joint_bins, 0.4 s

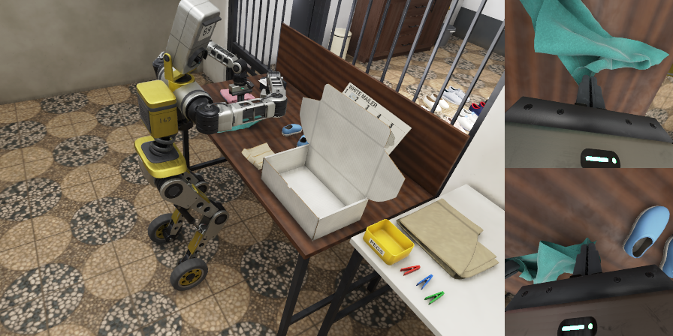R joints 89 5 -95 66 88 -77 21, 526 37 861, 12 10 -99, 66 -75 1, 2. L joints 101 47 -110 110 97 -67 -34, 419 154 860, 2 -17 -99, -100 7 -3, 2. Torso joints 346. Base. Camera -437 -1236 1824, 44 63 -64, 86 -51 8

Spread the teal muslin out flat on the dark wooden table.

148 144 128 167 134 120 180 0 150 139 131 142 136 116 105 0 127 128 128 128
